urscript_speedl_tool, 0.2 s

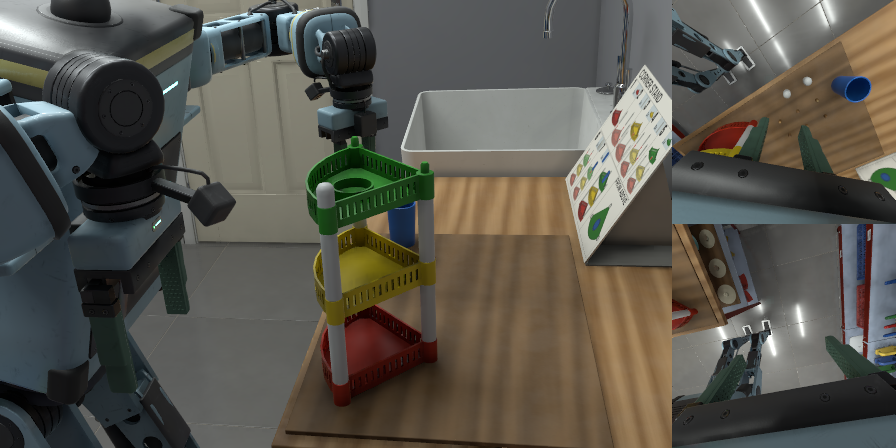R -185 349 569, 0 100 0, -18 0 -98, 110. L 1 463 1240, -1 100 0, 82 0 57, 42. Base. Camera 676, -3 41 91, 100 7 0

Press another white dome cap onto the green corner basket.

speedl(in_tool([0.000, 0.000, 0.000, 0.00, 0.00, 0.00]), a=5) # right
rq_move(0) # right
speedl(in_tool([0.032, 0.013, 0.232, 0.00, 0.00, 0.00]), a=5) # left
rq_move(158) # left
set_base([0.000, 0.000, 0.00])
